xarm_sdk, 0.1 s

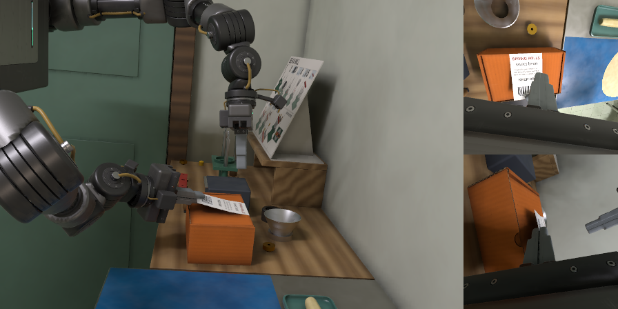R 533 -22 936, 80 56 -21, 23 4 97, 0. L 620 -16 1019, 10 -24 -96, -9 -97 23, 0. Base. Camera 589 -963 1259, 1 97 -23, 100 1 9
right.set_servo_cartesian([533.3, -22.2, 935.6, 102.1, -5.7, 123.8])
right.set_gripper_position(1)
left.set_servo_cartesian([620.0, -16.1, 1018.6, 166.3, -6.9, -3.4])
left.set_gripper_position(0)
base.move(0.0, 0.0, 0.0)

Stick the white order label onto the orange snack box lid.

right.set_servo_cartesian([530.5, -22.6, 928.4, 102.1, -5.7, 123.8])
left.set_servo_cartesian([619.9, -16.3, 1018.9, 166.3, -6.9, -3.4])
base.move(0.1, 0.0, 0.0)
